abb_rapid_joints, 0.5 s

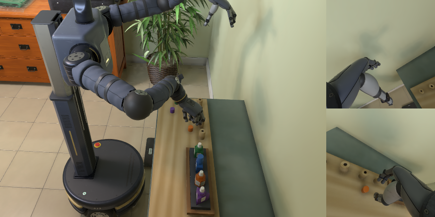R joints 96 46 -116 119 44 -72 101, 522 -192 105, 0 0 -100, 97 -26 0, 34, tips 14 22 124, 24 71 126, 6 72 126, -10 41 66, -21 39 59. L joints 99 16 -56 75 56 -105 46, 625 77 450, 0 0 -100, -100 0 0, 96, tips 15 12 123, 21 -106 124, 4 -106 125, -13 -107 122, -28 -104 102. Torso joints 695. Base. Camera 399 -1105 985, -1 75 -66, 100 3 2
T_ROB_R: MoveAbsJ [96.5,45.9,-116.3,118.5,44.1,-72.0,101.5], vmax, fine, tool0;
T_ROB_R: g_MoveTo 34.3;
T_ROB_R: Set_thumb [14.5,22.2,124.3];
T_ROB_R: Set_index [24.0,71.4,125.8];
T_ROB_R: Set_middle [6.0,71.6,125.5];
T_ROB_R: Set_ring [-9.8,40.5,65.9];
T_ROB_R: Set_little [-21.1,39.4,59.2];
T_ROB_L: MoveAbsJ [99.1,15.7,-55.9,74.9,56.2,-105.1,46.4], vmax, fine, tool0;
T_ROB_L: g_MoveTo 96.0;
T_ROB_L: Set_thumb [15.1,12.0,123.1];
T_ROB_L: Set_index [21.1,-105.7,124.2];
T_ROB_L: Set_middle [4.0,-106.2,125.3];
T_ROB_L: Set_ring [-12.5,-106.9,121.5];
T_ROB_L: Set_little [-28.1,-104.4,102.2];
Set_torso [694.7];
Set_base [0.0,0.0,0.0];

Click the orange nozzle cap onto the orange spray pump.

T_ROB_R: MoveAbsJ [93.1,40.2,-117.5,115.7,41.7,-73.5,107.9], vmax, fine, tool0;
T_ROB_R: g_MoveTo 34.4;
T_ROB_R: Set_thumb [14.6,22.0,124.3];
T_ROB_R: Set_index [24.0,71.5,125.8];
T_ROB_R: Set_middle [5.8,71.5,125.5];
T_ROB_R: Set_ring [-9.9,40.5,66.0];
T_ROB_R: Set_little [-21.6,39.7,59.1];
T_ROB_L: MoveAbsJ [99.2,15.7,-55.8,74.7,56.2,-105.1,46.3], vmax, fine, tool0;
Set_torso [693.4];
Set_base [0.1,0.0,0.0];
